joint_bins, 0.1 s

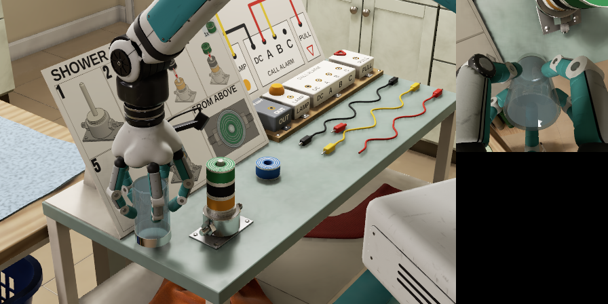R joints -27 62 72 0 46 -110, 642 292 78, 0 0 -100, -73 68 0, 51, tips 0 -33 146, 32 -11 146, 20 27 146, -20 27 146, -32 -11 146. Torso joints 828. Camera -340 563 730, 81 -33 -49, -38 -92 -1

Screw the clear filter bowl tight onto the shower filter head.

129 119 133 128 132 124 59 128 128 128 128 128 128 128 128 128 128 128 128 128 128 128 128
